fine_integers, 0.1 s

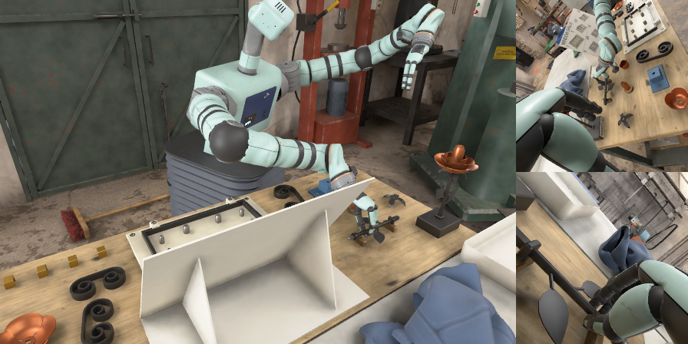R 632 -239 30, 25 -11 -96, 88 -39 27, 4, tips 13 31 104, 18 47 106, 3 47 105. L 570 203 302, 0 1 -100, -11 99 1, 81, tips 13 10 103, 18 -89 104, 3 -90 105. Base. Camera 814 -993 576, -50 73 -47, 83 56 1
63193,-23867,3046,24317,15855,2167,374,1304,3075,10427,1841,4686,10554,307,4733,10492,57024,20263,30206,1722,-31337,-102,8060,1274,1035,10331,1782,-8903,10426,346,-8953,10525,0,0,0

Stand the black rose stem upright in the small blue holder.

63334,-23556,4339,23633,15723,556,0,1460,4436,9911,1741,3805,10228,340,4292,10282,57020,20288,30202,1722,-31338,-72,8060,1271,1034,10331,1783,-8903,10426,346,-8953,10525,6,18,2
